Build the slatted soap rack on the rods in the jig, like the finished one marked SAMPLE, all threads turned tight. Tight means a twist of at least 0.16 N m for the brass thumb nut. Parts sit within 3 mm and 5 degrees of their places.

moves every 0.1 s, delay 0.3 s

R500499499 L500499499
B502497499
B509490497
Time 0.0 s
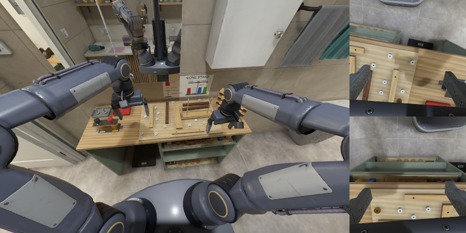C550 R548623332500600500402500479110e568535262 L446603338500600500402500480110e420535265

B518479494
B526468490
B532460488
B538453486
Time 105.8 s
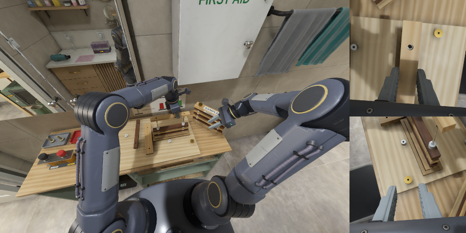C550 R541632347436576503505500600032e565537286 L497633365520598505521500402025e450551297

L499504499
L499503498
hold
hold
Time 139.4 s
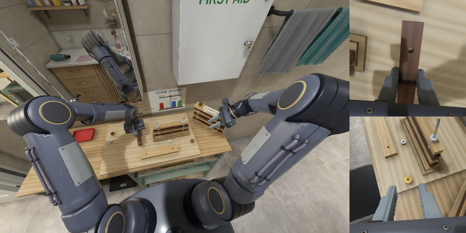C550 R542632347436577503505500600032e560536288 L435664349500600500407500464025e413554295

L526478493500481500500
L528478494500481500500
L529481496500481500500
L530482497500481500500
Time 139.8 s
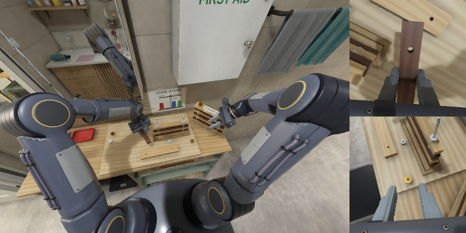C550 R542632347436577503505500600032e560536288 L446654346500600500420500440025e420547290

L530484499500481500500
L530485500501481500500
L531486502501481500500
L531487503500481500500
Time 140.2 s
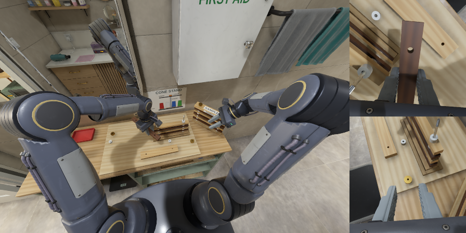C550 R542632347436577503505500600032e560536289 L458646344500600500439499421025e427544287

L531487504500482499500e518502505
L532487504500482499500e518503505
L531488505500482500500e521503505
L532488507501481500500e524505505
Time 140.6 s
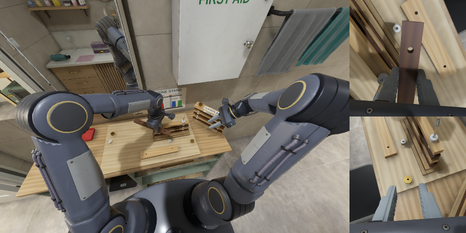C550 R542632347436577503505500600032e560536289 L473640345500600500466499406025e438543288

L531488509501481500500
L531489510500481500500
L529490512500482500500
L526492513500484500500
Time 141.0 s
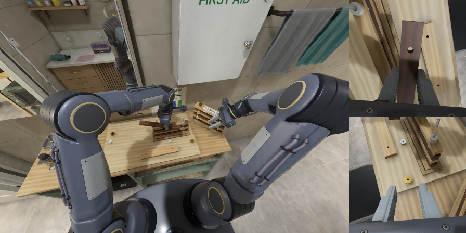C550 R542632347436577503505500600032e560536289 L484636348500600500488500401025e444544289

L518495514501488500500
L511498513501492500500
L503501511
L499503508
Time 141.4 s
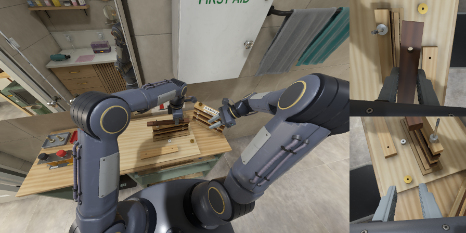C550 R542632347436577503505500600032e559536288 L496632353500600500514500401025e454548292

L498502505
L498501502
hold
L499499499
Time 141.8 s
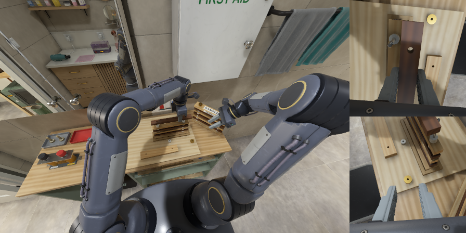C550 R542632347436577503505500600032e560536288 L499633358500600500521500402025e458552295

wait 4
L498499498
hold
hold
hold
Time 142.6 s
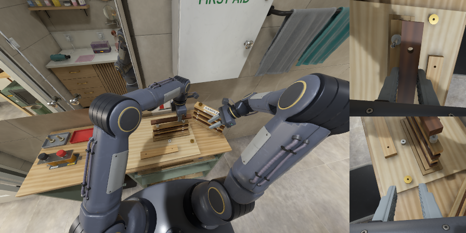C550 R542632347436577503505500600032e560536288 L499633359500600500521500402025e458552296

L498499503
L497499508
L496499512
L496500512
L497500509
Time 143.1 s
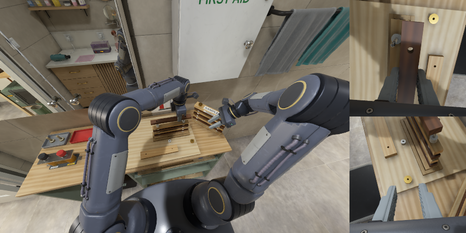C550 R542632347436577503505500600032e560536288 L499633359500600500521500402025e458552296

L498500505
L499501502
L499503500
L499504499
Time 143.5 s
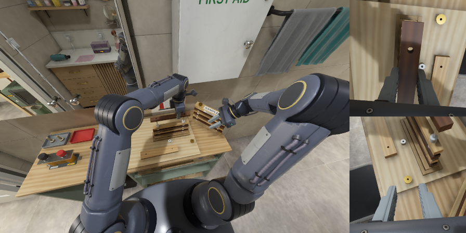C550 R542632347436577503505500600032e560536288 L497633364500600500521500402025e458555299

L499504499
L499504499
L499504499
hold
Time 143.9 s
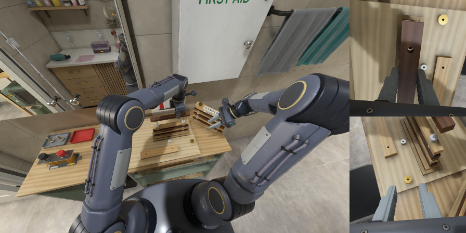C550 R542632347436577503505500600032e560536288 L497634365500600500521500402025e459556300

hold
hold
L500505498
L500512498
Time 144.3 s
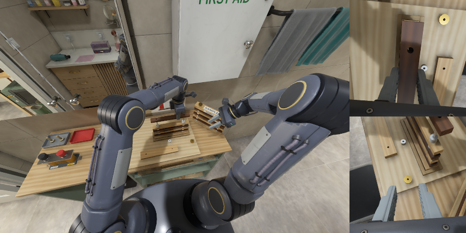C550 R542632347436577503505500600032e560536288 L497636365500600500521500402025e459556300

L499521498
L498525499
L499522498
L499513498500500500513
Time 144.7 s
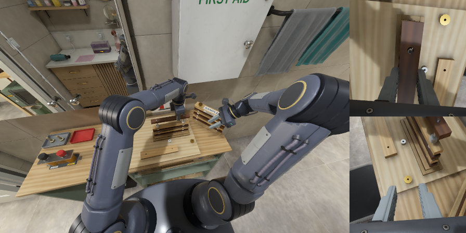C550 R542632347436577503505500600032e560536288 L497641365500600500521500402025e459557301

L500505499
L499502499
hold
hold
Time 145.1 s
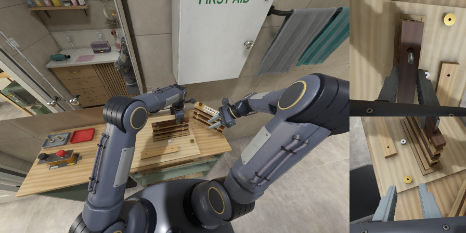C550 R542632347436577503505500600032e560536288 L497648365500600500521500402025e460559302

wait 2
R497500498500501500500
R493502497500503499500
R483506496500508498500 L499497499
R474510496500513498500 L499493498
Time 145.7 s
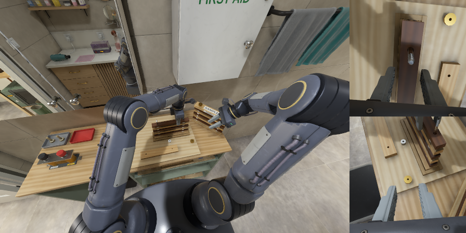C550 R541632347436577504505500600032e560536288 L497648365500600500521500402038e460559302

R468514495500517497500 L498486497500500499500
R466515495499518496495 L496481495
R465515494499519496500 L488482488501499498500
R464515495499519497500e492497498 L479486480501498496500
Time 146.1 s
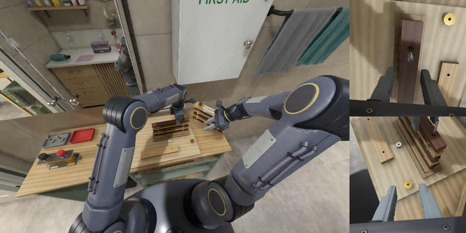C550 R532637346440579514522500598032e560535283 L497645365500600500521500402038e459558302

R465516495499519497500 L469492472501498494500
R464517495499519497500 L462497467501497493496e458473475
R466517495499519497500 L458502466502497493500e456477474
R468516495499518498500 L457504469502497493500
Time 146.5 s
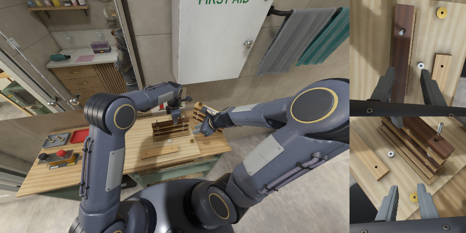C550 R517644344449582527547500588027e557534281 L489640358505600501523500403038e450549295

R476511497500513499500e492503516 L468504479501498495500
R487507497500509499500e497503512 L480503489
R492507495498506500500 L487502494500499499500
R492508493497505500500 L487503494500499498500
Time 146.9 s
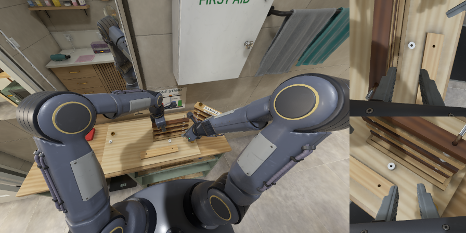C550 R506650343459584536566500575027e553534286 L475641347514599504527500404034e437542286

R491506496499505500500e466497502 L486503494
R491504498501505500500e466497499 L486502494501499498500
R492505499501505500500e468499499 L487501495
R488510497501508500500e452502499 L481504494501499497500
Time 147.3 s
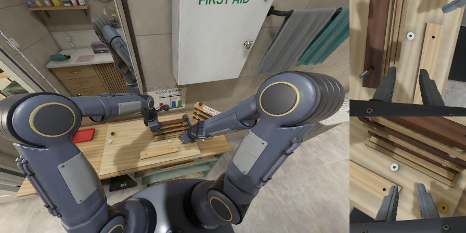C550 R501654341463585538572501569027e544534290 L468643344517598504528500404034e430541283

R482518494501512501500e422509497 L468507493501498496500
R477524492502515501500e401519491 L455510492502497494500
R478524493503515501500e402528483 L448511493502497493500
R483521495504512501500e422532480 L448512494502497493500
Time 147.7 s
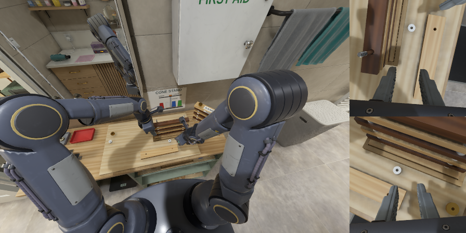C550 R496658340467584542580501560027e523535289 L459644342521598506530500405034e424540280

R490516498503507501500e449526486 L448513496502497494500
R495510501501503501500e474516495 L449513498503497494500
R498505502e487509499 L447513499503497494500
Re493505499 L448513498502497494500
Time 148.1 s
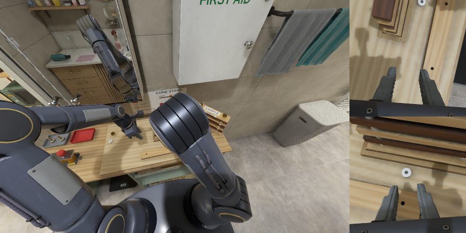C550 R490667338474582551588499547027e496544284 L441649340529595510533500406034e414541276

R501500500 L448513498502497494500
L448513499503497494500
L448513500503497494500
L449513500503497495500
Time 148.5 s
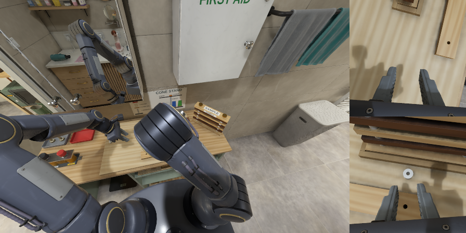C550 R489669339474582551589500546027e488549282 L419655339537592514538500407034e402546274

L448513501503497495500
L450513501503497494500
L452514502503497494500
L457513502502497495500
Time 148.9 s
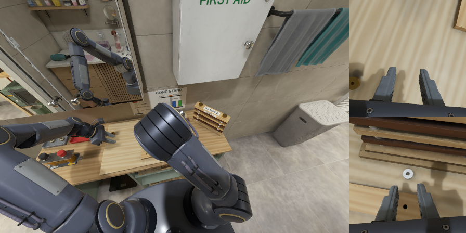C550 R489669339474582551589500546027e488549282 L395661340545587521542500409034e388555274

L468511502502498497500
L481509502502499498500
L492507502501499499500
L499505502
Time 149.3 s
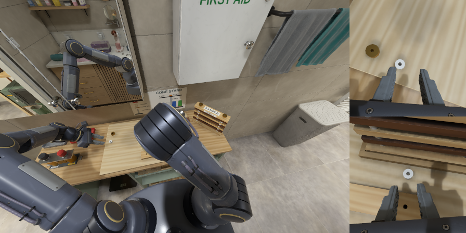C550 R489669339474582551589500546027e488549282 L377667340550583525545500411034e379566276

L502503502
hold
hold
L501499499
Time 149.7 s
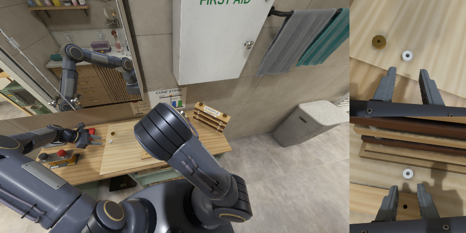C550 R489669339474582551589500546027e488549282 L375669342551582526546500411034e377570277

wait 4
L503499500
hold
hold
hold
R499502506e494505502 L507500503
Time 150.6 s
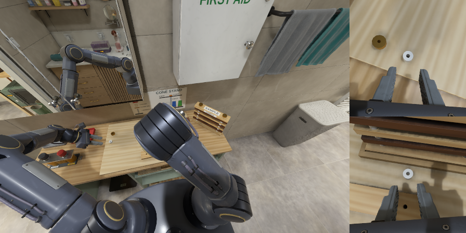C550 R489669339474582551589500546027e488549282 L375670342551582526546500411034e377569277

R495505513500501500500e488511504 L514503506
R491511520e481519507 L522509510
R489516523e480524512 L524514511
R492518518e483524514 L519518509
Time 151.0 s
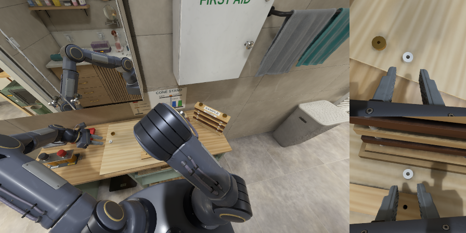C550 R488669341474582551589500546027e486551283 L377670343551582526546500411034e378569278

R496517509e486521511 L511518504
R500512502 L504513500
R501507500 L501507499
hold
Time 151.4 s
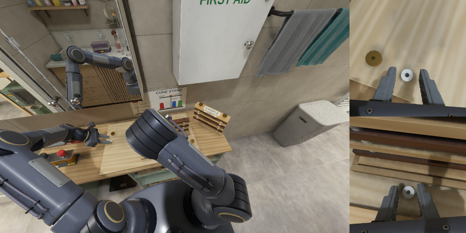C550 R485675348475582551589500545027e480558286 L384675346551582526546500411034e379571281

hold
hold
R501500499500500500484 L501499499500500500477
hold
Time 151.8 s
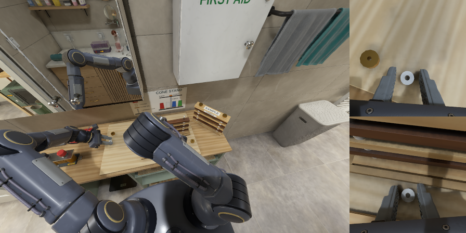C550 R484679349474582551589500545027e477562288 L385679347551582526546500411034e378574282

hold
hold
hold
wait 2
L501499500500500500492
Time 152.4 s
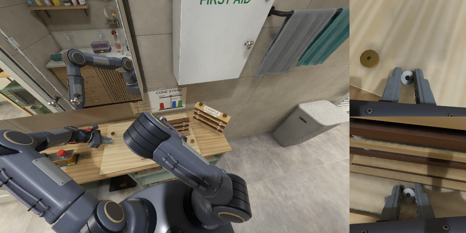C550 R484679349474582551589500545019e477562288 L385679347551582526546500411019e378574282

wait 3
R501496499 L501496499
R501492499 L502492499
R503485500500499500500 L505485499
R506478500500496501500 L509479499
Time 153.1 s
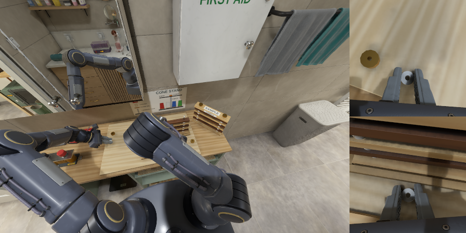C550 R484679349474582551589500545019e477562288 L385679347551582526546500411018e378574283

R514470502500491501500 L521474500
R522465504500487500500 L534472500501500500500
R528462505500484500500 L544471500501499500500e515474490
R530460505500482500500e580462507 L548471499
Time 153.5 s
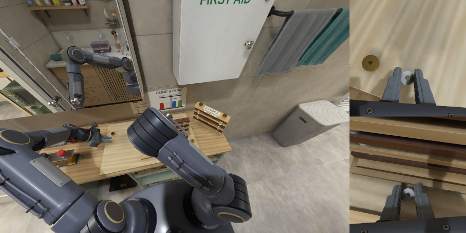C550 R486672349472582550587500548019e487552289 L387673347551582526546500411018e381568280

R530462506500481500500e576471499 L547473500500500499500
R529463507501481500500e557481492 L547474501
R529465509501481500500e536489490 L546473502
R529464512500480500500e522494493 L548470503
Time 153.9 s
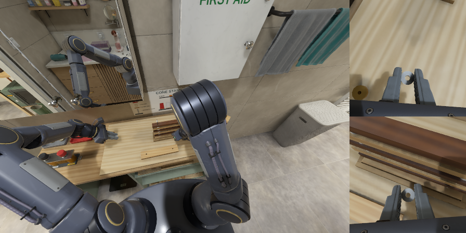C550 R496656351461582542574500567019e517537291 L405662347551582527547501412018e388557276

R528466515499481499500 L548470505
R525467518499481499500 L548470506
R519472517500483499500 L548469507500500500500
R513480515500487500500 L548470507
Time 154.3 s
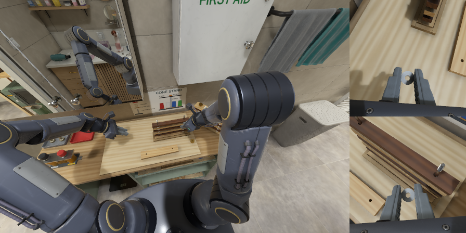C550 R507643356451581533556500583019e528534288 L421652348551581527547500412018e394550275

R505488511500491500500 L548470507500501500500
R498495507500495500500 L546472508
R494500504 L539478507
R494502502 L532486506500500500500
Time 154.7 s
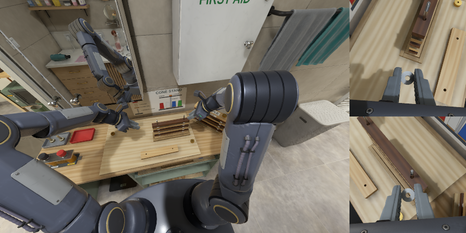C550 R515631363446582519534500594019e531535292 L444638351551582527547500412018e406543273

R495501501 L521495505
R497500500 L514501505
L507503503
L504501501
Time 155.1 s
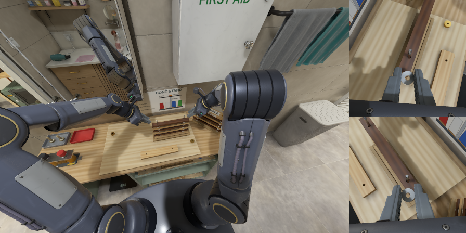C550 R513631365445582517531500595019e529536294 L458630354551582526546500411018e411541274

hold
hold
hold
hold
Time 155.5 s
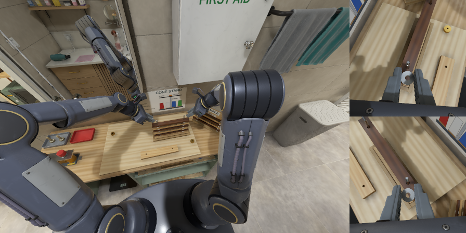C550 R513631365445582517531500595019e529536294 L462631356551582526546500411018e412542276

hold
R499499499 L499500499
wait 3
R495500500 L505500500
R490500502 L509500503
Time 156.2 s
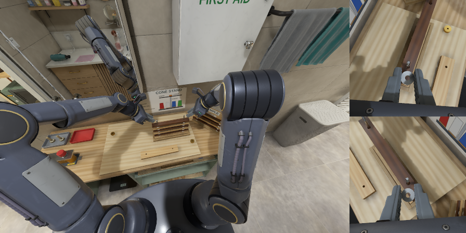C550 R512631365445582517531500595019e529536294 L461631356551582527546500411018e412542277

R487500504 L512499505
R487499504 L512499506
R489500502 L511500504
R492500501 L507501502
R496501500 L503501501
